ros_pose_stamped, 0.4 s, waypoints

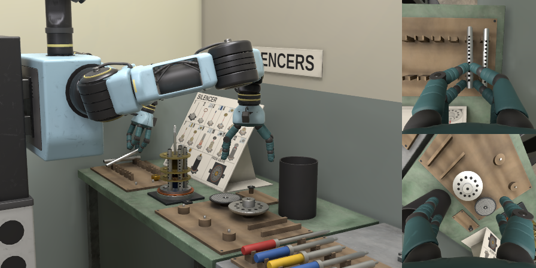R 498 -155 168, 0 0 -100, -76 65 0, 107, tips 19 -61 131, 19 62 131, -19 61 131, -19 -61 131. L 461 500 74, -34 1 -94, 1 100 1, 0, tips 19 7 130, 19 -6 130, -19 -11 131, -19 15 131. Base. Camera -359 -1374 502, 50 85 -18, 86 -51 0
right_pose: {position: {x: 0.4985, y: -0.1545, z: 0.1679}, orientation: {x: 0.421, y: -0.907, z: -0.002, w: 0.001}}
right_gripper: {position: 0.1066}
right_thumb: {thumb_x: 0.0186, thumb_y: -0.0612, thumb_z: 0.1312}
right_index: {index_x: 0.0186, index_y: 0.0616, index_z: 0.1313}
right_middle: {middle_x: -0.0186, middle_y: 0.0611, middle_z: 0.1308}
right_ring: {ring_x: -0.0186, ring_y: -0.0610, ring_z: 0.1307}
left_pose: {position: {x: 0.4607, y: 0.5001, z: 0.0736}, orientation: {x: -0.004, y: -0.985, z: -0.005, w: 0.173}}
left_gripper: {position: 0.0000}
left_thumb: {thumb_x: 0.0187, thumb_y: 0.0075, thumb_z: 0.1303}
left_index: {index_x: 0.0186, index_y: -0.0056, index_z: 0.1303}
left_middle: {middle_x: -0.0186, middle_y: -0.0111, middle_z: 0.1313}
left_ring: {ring_x: -0.0186, ring_y: 0.0150, ring_z: 0.1309}
base: {forward: 0.0000, left: 0.0000, turn_left: 0.000}

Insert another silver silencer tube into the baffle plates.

right_pose: {position: {x: 0.4983, y: -0.1547, z: 0.1679}, orientation: {x: 0.421, y: -0.907, z: -0.002, w: 0.000}}
right_gripper: {position: 0.1064}
right_thumb: {thumb_x: 0.0186, thumb_y: -0.0610, thumb_z: 0.1314}
right_index: {index_x: 0.0186, index_y: 0.0615, index_z: 0.1313}
right_middle: {middle_x: -0.0186, middle_y: 0.0617, middle_z: 0.1307}
right_ring: {ring_x: -0.0186, ring_y: -0.0611, ring_z: 0.1307}
left_pose: {position: {x: 0.3670, y: 0.4954, z: 0.1681}, orientation: {x: -0.008, y: -0.994, z: -0.002, w: 0.111}}
left_thumb: {thumb_x: 0.0187, thumb_y: 0.0050, thumb_z: 0.1295}
left_index: {index_x: 0.0186, index_y: -0.0014, index_z: 0.1291}
left_middle: {middle_x: -0.0186, middle_y: -0.0054, middle_z: 0.1294}
left_ring: {ring_x: -0.0186, ring_y: 0.0097, ring_z: 0.1293}
